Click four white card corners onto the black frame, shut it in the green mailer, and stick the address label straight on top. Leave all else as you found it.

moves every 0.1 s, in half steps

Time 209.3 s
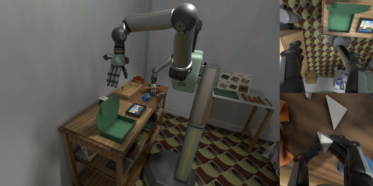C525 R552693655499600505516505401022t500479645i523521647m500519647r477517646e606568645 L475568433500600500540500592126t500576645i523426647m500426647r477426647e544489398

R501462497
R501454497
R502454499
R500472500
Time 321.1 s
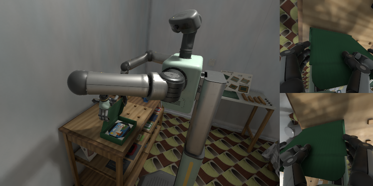C525 R467646491487597479553525581090t500447645i523551647m500555646r477551646e526554556 L451646457507597524526475593088t500554645i523449647m500448646r477448647e449550371

R537534476504492498500m500494501 L543534484496508502500t500499501m500501500r500506500
R529530482504494498500m500493501r500495501 L535530488496506502500e498510510
R514516488i500499500m500496501r500497500 L520516494m500502500
Rt500504500i500497500
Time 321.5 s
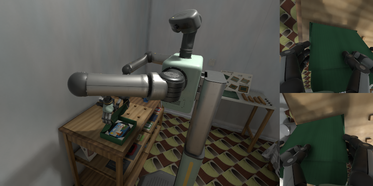C525 R472651488489598481550522584091t500447645i523552646m500556646r477551647e525557555 L456651455507597523529476593088t500554645i523449647m500448646r477449647e448552371

Rt500508501i500495501m500495501r500496500 Lt500498500
Rt500510500i500494500m500493500r500495500
R505508493 L508510498498500501500t500497500
R516524487502500499500t500505500m500493501 L519524492494500501500
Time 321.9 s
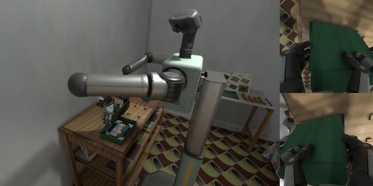C525 R473652488489598482551522583082t500455645i523550646m500555646r477551647e525557555 L457652455507597522529477593087t500553645i523449647m500448646r477449647e448553371

R523538483504502498500t500501500i500497501m500494501r500496500e491518491 L527538490494500501500
R525544482502502499500t500497500i500499501m500496501r500498500e490520490 L527544490496498502500m500503501r500505500
R523548483500502500500t500492500i500502501m500496500r500501500 L524546489
R522548486498504501500t500492500i500503501m500495500r500499500 L520546491499496503500
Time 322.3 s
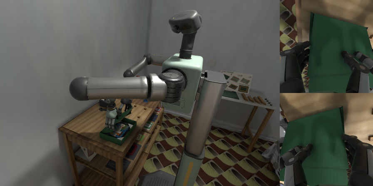C525 R478661486489598485553519583086t500452645i523549646m500555646r477554646e523561553 L462662452506598519527480594086t500552645i523449647m500449647r477449647e448558373

R519550490496504502500m500494500r500498500 L519546492501496502500r500506500
R517552493494504501500 L515546494504496500500
R512552493491504505500m500493501r500495501 L512548493506496499500
R509550495490504507500 L508550494508496498500t500499500
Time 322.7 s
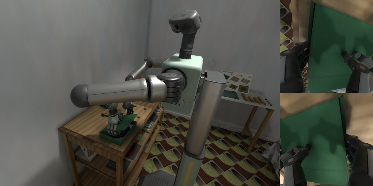C525 R481672485487597481555523580087t500448645i523553647m500553646r477554646e525568554 L465672451506597523524477594085t500552645i523449647m500449647r477449646e449565371

R506542499i500498500m500493501r500494501 L504542495506496499500m500502500e505526488
R504522498 L501522497e502510499
R501506497496500502500r500494501 Lm500500499e500504504
Rr500494500 L503502501500500500500
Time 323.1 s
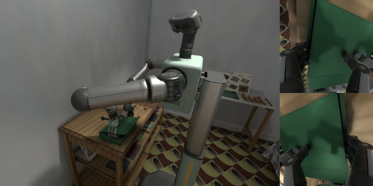C525 R481676485486597479556525579085t500447645i523551647m500550647r477553647e528572555 L465676450506597525523474594085t500553645i523449647m500450647r477449646e450568369

Rr500494500
Rr500494500 Lm500499500
Rr500494500
Rm500497500 Lr500507501
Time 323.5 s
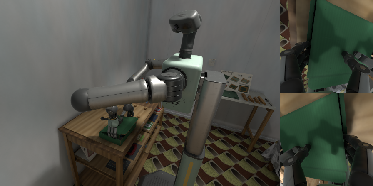C525 R481676485485597479556526579085t500447645i523551647m500550647r477551647e528572556 L465676450506597525523474594086t500553645i523449647m500449646r477449646e450568369

hold
hold
R506498511t500500499m500498500 L498500492
R512496523m500499500r500495500 L495500482
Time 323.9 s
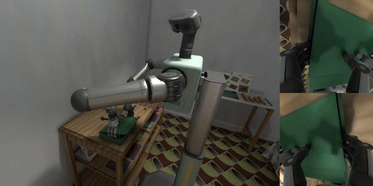C525 R482676486485597479556526579084t500447645i523551647m500548647r477550646e529572556 L464676449506597525523474594086t500553645i523449647m500449646r477450647e450568368

R520486528504498498500m500501500 L494502480
R523472526507498496500t500499500i500501500m500503500r500497500 L495502482
R528450519512496493500t500498500i500502500m500505500r500504500 Lt500498501r500503500
R531434511515498490500t500499500i500501500m500502500r500504500 Lr500499500
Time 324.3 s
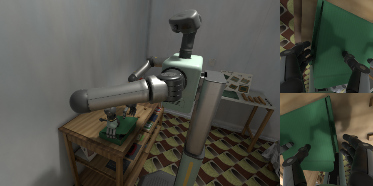C525 R487668491489598484555519582087t500446645i523552647m500552647r477549647e531567559 L463676447506597525523474594087t500554645i523449647m500449646r477454647e450568365

R525444491515520485500t500497500i500503500m500504500r500507500 Lr500496499
R515464474514546483500t500499500i500500499m500501500r500503500 L501500497r500495499
R509480461514564483500t500496500i500503500m500504500r500505500e432488441 Lt500497500
R504486457512570484500t500499500i500501500m500501500r500501500e429476431
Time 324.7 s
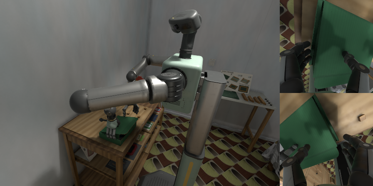C525 R490661486497600497581504558092t500444645i523554647m500554647r477554647e522562552 L463676447506596526523474594087t500554645i523449647m500449646r477450646e450568365

R501492452509574484500t500496500i500504500m500504500r500504500e432468428
R496496450506574486500t500499500i500501500m500501500r500501500e444476433 Le498496505
R490500448504576486500t500496500i500504500m500504500r500504500e457498441 Lt500497500
R483504448501576488500t500499500i500501500m500501500r500501500e464498446
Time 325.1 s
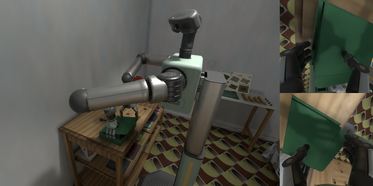C525 R488661475507600500600493506097t500442645i523557647m500557647r477557647e510557538 L463676447506597525523474594086t500552645i523449647m500449646r477450646e450567365

R483510448499576489500t500496500i500504500m500504500r500504500e470508453
R481510451499570489500t500499500i500501500m500501500r500501500
R485524463495552482500t500496500i500504500m500504500r500504500 Lt500499500
R484536479491532480500t500499500i500501500m500501500r500501500 L502496499
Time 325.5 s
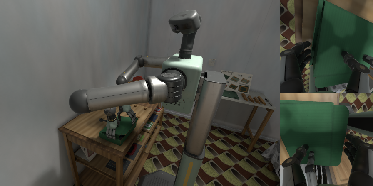C525 R484665466517598493591481464102t500440645i523560647m500560647r477559647e505562529 L463676446506597525523474594085t500552645i523449647m500449646r477450646e450568365

R489540492493516483500t500495500i500504500m500504500r500504500 L500486496
R495534498t500494500i500505500m500505500r500505500 L496472493t500498500i500501500m500502500r500501500
R500522500i500505500r500505500 L487464498501508502500r500502500
R503512501500500504500m500503500r500503500 L476464506502518504500t500494500i500503500m500504500r500504500
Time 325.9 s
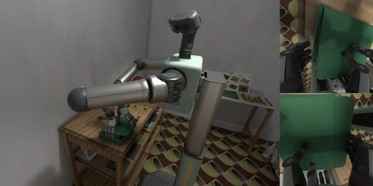C525 R483671465522597490588476460112t500435645i523565647m500565647r477565647e504567526 L461670446506596526527474593083t500551645i523449647m500450646r477450646e450564363

L463470520502526508500t500500499i500501500m500502500r500502500
R502504504t500498500 L453476532500532509500t500497500i500504500m500504500r500504500
L448480539500534509500t500498500i500504500m500505500r500505500
Rt500498500 L448482546503534510500i500505500
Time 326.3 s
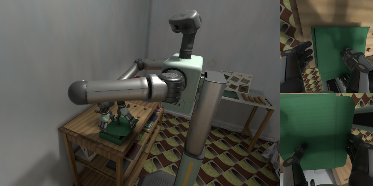C525 R482672465521597490589477460114t500434645i523565647m500566647r477565647e504568527 L450665452506597525549475583075t500548645i523453647m500455646r477455646e449560368

Rt500498500 L447494567504526512500t500497500i500505500e493488567
L448508589505516513500
L455518599504512512500t500497500m500503500r500503500
L468528592503508510500t500490500i500505500m500507500r500507500
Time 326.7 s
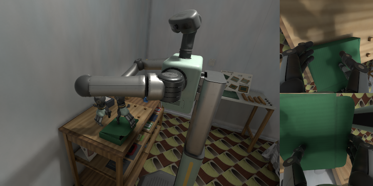C525 R483672465521597490589477460115t500433645i523565647m500566647r477565647e504568527 L439668471502596527562477576070t500545645i523457647m500458646r477458646e448560385

L488540579501504506500t500499500i500501500m500500501r500500501
L504546563i500499500m500498500r500498500
L511530537i500498500
L506508511
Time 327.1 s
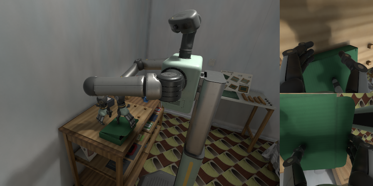C525 R483672465521597490589477460115t500432645i523565647m500566647r477565647e504568527 L439676482501596527563478575069t500544645i523457647m500457647r477457646e451566400

hold
hold
Rt500501500
R503502501501500502500 L503502501
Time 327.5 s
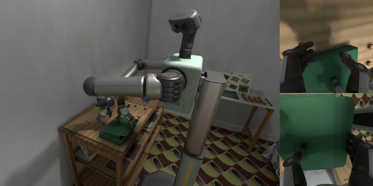C525 R483672465520597490589477460115t500432645i523565647m500566647r477565647e504568527 L439676482501596527563478575070t500544645i523457647m500457646r477457646e451566400

R504510500506500511500 L506520499
R506518499511500521500t500501500 L510538497
R508522498511500526500m500499500 L511544494
R508520498512500527500 L512538493
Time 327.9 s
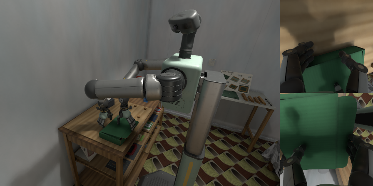C525 R483676465506600497591494458115t500434645i523566647m500566647r477566647e504569526 L440683481501596527562478575070t500544645i523457647m500457646r477457646e452571401

R508520498512500527500i500499500r500499500 L513524495
R509520495512500527500 L514510497
R512518496511500524500 L510502497
R513518495509500520500m500498500
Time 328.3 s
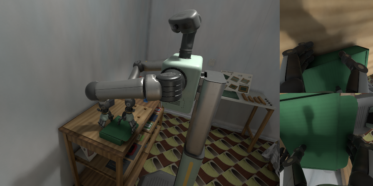C525 R484679465488599506590514459114t500434645i523565646m500565647r477565647e504571524 L442686481500596528562478575070t500544645i523457647m500457646r477457646e452573400

R515518494508500519500
R515518494509500520500
R510520497512500523500
R504522500513500525500m500501500
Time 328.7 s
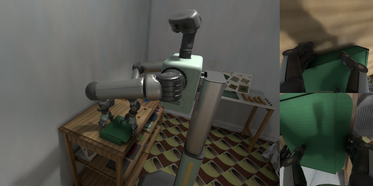C525 R486682464475596512587528460114t500434645i523566646m500565646r477566646e502574519 L442686481500596528562478575070t500544645i523457647m500457646r477457646e452573400

R497520504511500524500
R487512509509500520500 Lt500501500
R483504511e497498490
R480500513i500497501m500497501
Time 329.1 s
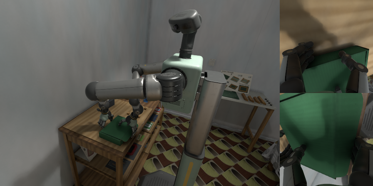C525 R484685465465592516584538462117t500434645i523569645m500568645r477568645e502577514 L441686481500596528562478576070t500544645i523457647m500457646r477457646e452573400

R475496513i500495501r500496501
R475492513i500494502m500494502
R476486515500500496500i500492502r500493502
R478478514496500488500i500491503m500492503r500492503 Lr500501501
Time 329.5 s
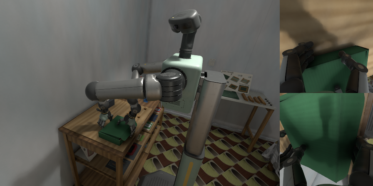C525 R481684466468593515585536461118t500434645i523569645m500569645r477569645e502575516 L441686481500596528562478576069t500544645i523457647m500457646r477456646e452573401

R478474514493500483500i500490503m500491503r500491503 Lt500502501
R480474513490500481500i500490503m500491503r500491503
R478476514490500481500i500491503m500491503 L515502494
R477480512491500480500r500493502
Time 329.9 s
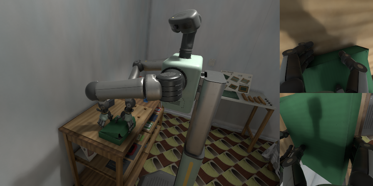C525 R478679467480598509589522460114t500432644i523564647m500564647r477564647e503570522 L441686481500596528562478576070t500544646i523457647m500457646r477456647e452573400

R477486512491500480500 Lt500502500r500502500
R475492513491500480500t500502501m500495501
R480498513492500486500t500503501 Lt500503499
R485502510494500489500i500496501r500497501 Lr500502499
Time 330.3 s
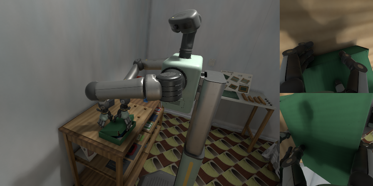C525 R475677469490599504591511459113t500431644i523563648m500562647r477562648e504568525 L441686481500596528562478576070t500544645i523457647m500457646r477457647e452573400

R487504509t500504502i500497501m500497500r500498500
Rt500504502m500498500r500498500
R490506507t500505502i500497501r500498500
Rm500498501
R496506505t500505502i500496501m500498501r500498501
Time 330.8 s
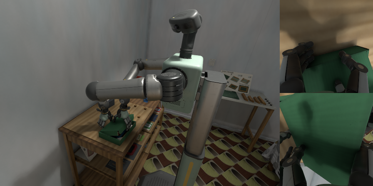C525 R474677469490599504591511459114t500432645i523565647m500564647r477564647e504568525 L441686481500596528562478576070t500544645i523457647m500457646r477457646e452573401

R512502498500500500500m500498501r500498501
R528498489504500507500t500505502r500498501
R539496484504500507500m500498501e495498491
R542492482t500505501r500499500 Lr500500501
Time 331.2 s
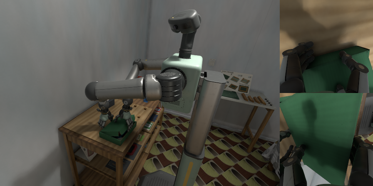C525 R478676467485599507590517459113t500432645i523563647m500563647r477563647e503568524 L442686481501596528562478575072t500546645i523457647m500457646r477458646e452573400

R535490486497500495500 Lr500499500
R523490492494500485500t500505501i500498500r500501500
R509492500489500476500t500505501i500499500m500501500r500502500 Lt500499500r500499500
R497494504487500471500m500501499
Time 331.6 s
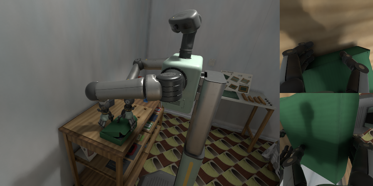C525 R483674465492600503591508458115t500431645i523563647m500564647r477564647e503567525 L442686480501596527562478575072t500547645i523457647m500457646r477457646e452573400

R484498509489500474500t500508501i500499500m500501499 Lt500498500
R472504515491500480500i500498501
R467512518t500510503i500496501r500498500
R467518520t500509503m500496501 Lt500499500
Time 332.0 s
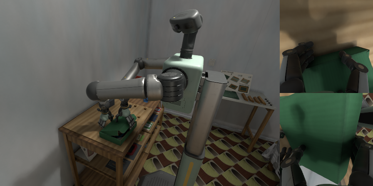C525 R479672467500600499591500458118t500433643i523569645m500569645r477569646e504566526 L442686481500596528562479575070t500545645i523457647m500457646r477456647e452573401

R471520518496500488500t500508504i500492502m500495502r500495501 Lr500501500
R478520514497500490500i500492502m500494502r500495501
R488518511498500492500i500492502m500494502r500495501
R493518508497500495500i500492502r500495501
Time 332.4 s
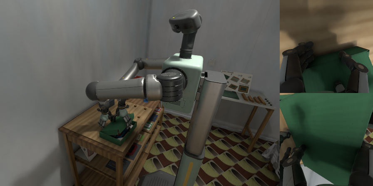C525 R474674469499600500591501458115t500434645i523567646m500567646r477566646e504566526 L442686481500596528562478575070t500545645i523457647m500457646r477456647e452573401

R493526508497500495500t500507503m500494502 Lt500500501r500502500
R493532508499500494500i500492502m500494502
R495532507496500488500t500506503m500493502r500496501
R498530505492500481500
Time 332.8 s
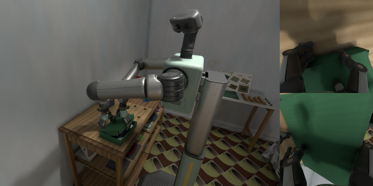C525 R474676469495600502591506458115t500434645i523566646m500566646r477565646e504567526 L442686481500596528562478575070t500544646i523457647m500457646r477456647e452573401

R504528503490500478500r500496502
R510530502i500492503
R513524500492498477500i500493502r500496501 Lt500500499
R517522498m500495501 Lr500502500
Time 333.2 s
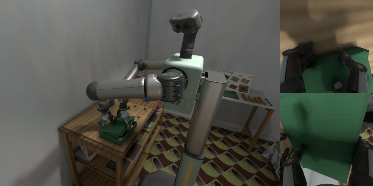C525 R476677468497600500591503458116t500431645i523565647m500564647r477564647e504569526 L442686481500596528562478575070t500544646i523457647m500457646r477457646e452573401

R517518498492500477500t500510503 Lt500500499
R517512498492500477500t500511503
R515498499490498478500t500513503
R511488499489498476500t500516504i500494501m500496501r500498501
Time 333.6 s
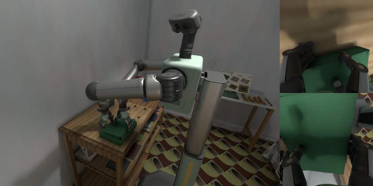C525 R478678467504600498591496459118t500428644i523564647m500563647r477563647e504569526 L442686481501596528562478575070t500545645i523457647m500457646r477458646e452573400

R498482505489500474500t500517504
R483482511489500476500t500517504i500496501 Lr500499500
R470492516495500487500t500515503i500496501m500498500r500499500
R462502518501500502500
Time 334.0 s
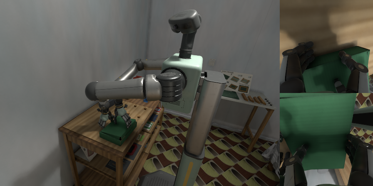C525 R474674469515599493590483459102t500442647i523561648m500562648r477563648e503568525 L442686481501596527562478575070t500545645i523457647m500457646r477458646e452573400

R474508514506500511500t500503500i500503499m500502499r500502499
R488508507506500515500t500495499i500503499m500504499e500494500
R495510503508500519500t500490497i500502499 Lt500500501
R496508502509500520500t500489498m500502500r500501500
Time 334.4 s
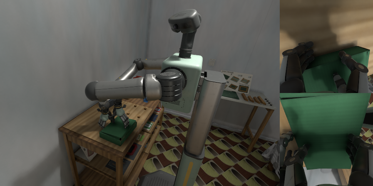C525 R470676471505600498591494459106t500441647i523565646m500565646r477565646e503567525 L442686481501596527562478575070t500544645i523457647m500457646r477457646e452573400

R500512500509500520500t500492498m500501500
R503516501508500519500t500495499
R504514500509500516500 L496496502t500501500
R504510498508500514500r500498500 L493494504
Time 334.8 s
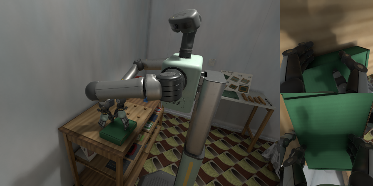C525 R469679472493600503591508459115t500434645i523566646m500567646r477567646e504568525 L442686481501596527562478575070t500545645i523457647m500457646r477457646e452573400

R504506498i500499501m500498501 L494494506
Rr500497501
Rr500497501 L500498500
Rm500497501
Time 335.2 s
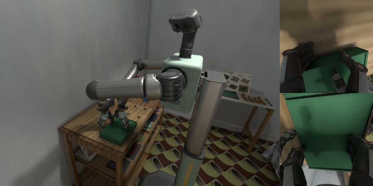C525 R470679471491599505591511459116t500433645i523566646m500567646r477566646e503568524 L441685481501596527563478575071t500545645i523457647m500457646r477457646e452572401

Ri500498501
hold
R504494500t500503500i500496500m500496500r500495500 L500490496
R507474501t500507500i500493500m500493500r500492500 L497472490
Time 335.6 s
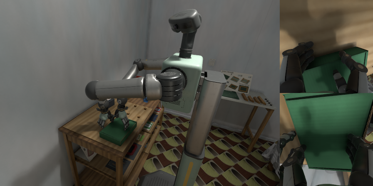C525 R470678472490599505591511459111t500434645i523563647m500564647r477563647e503568524 L441684481501596527562478575071t500545645i523457647m500457646r477457646e452572401

R513446502499500503500t500510500i500491500m500491500r500490500 L494452485
R526426506499500498500t500510500i500490500m500490500r500495500 L493438479
R534430509498500496500i500495500m500495500r500495500 L494430476
R533446507t500505500i500496500m500495500r500496500 L491428475
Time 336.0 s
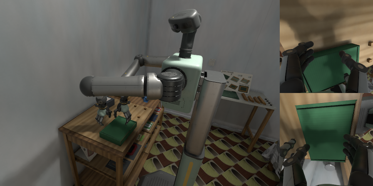C525 R475664473491600504591510459093t500444645i523554647m500555647r477555646e505560530 L439671476500596528563478575071t500545645i523457647m500457646r477457646e449564394

R524468507t500500501i500498500r500495500 L493436479
R513488502t500496500i500499500m500499500r500499500 L496452484
Rt500499499i500499500m500499500r500499500 L497470490
Rt500501499m500499500r500499500 L497486495
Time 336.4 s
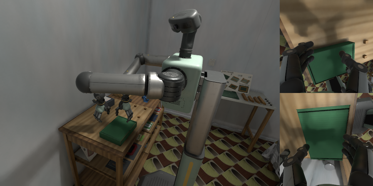C525 R477662473491600504591509459092t500443645i523553647m500553647r477552646e506558532 L437661473500596528563478575071t500545645i523457647m500457646r477457646e448557388

Rt500511500i500494500m500494500r500494500
Rt500502500i500499500m500499500r500500501
R503498501t500501500m500501500r500501500
B499498502
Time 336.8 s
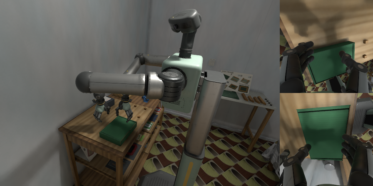C525 R477662473491600504591509459086t500447645i523551647m500551647r477551647e506558532 L437661473501596528563478575071t500545645i523457647m500457646r477457646e448557388

B497493507
Ri500501500 B494485515
B491476523
B489468531
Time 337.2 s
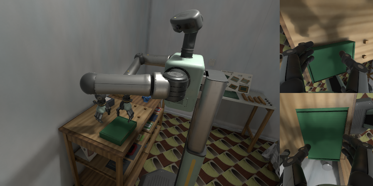C525 R479662473492600504592509463088t500446645i523551647m500552647r477552647e506558534 L439662471500596528559478577071t500545645i523457647m500457646r477457646e454557388

B486461538
B484455544
B482449550
B481443556
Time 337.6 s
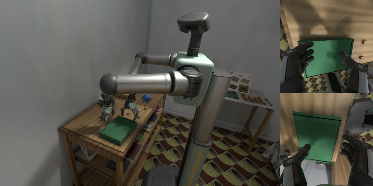C525 R489662477491600502597509477088t500446645i523552647m500552647r477552647e507558539 L450662469495596527547478586071t500545645i523457647m500457646r477457646e474557388

B480440560
B479437562
B479435563
R501500502 B478432566
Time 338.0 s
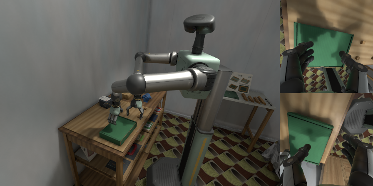C525 R500662482491600500599509496088t500446645i523552647m500552647r477552647e506558547 L464662467490596526530478593071t500545645i523457647m500457646r477457646e502557392

B478434565
B478435564
B479437562
B480439560
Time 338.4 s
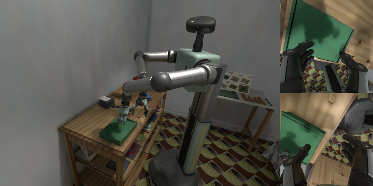C525 R510662490491600498598509515088t500446645i523552647m500552647r477552647e503558554 L477662468485596523512478597071t500545645i523457647m500457646r477457646e530557401

B481443555
B482447552
B484454546
B486460540
